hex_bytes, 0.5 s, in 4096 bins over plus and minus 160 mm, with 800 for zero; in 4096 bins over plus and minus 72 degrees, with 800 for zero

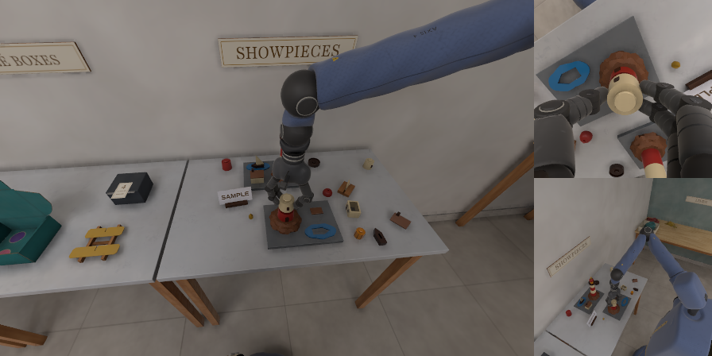R 67 522 438, -1 100 0, -90 -1 43, 41, tips 0 -31 176, 15 32 178, -15 31 178. Base. Camera 651, 0 69 72, 100 0 0

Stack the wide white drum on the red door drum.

7FE801898800800800D4E800800800800800800800800800800800800
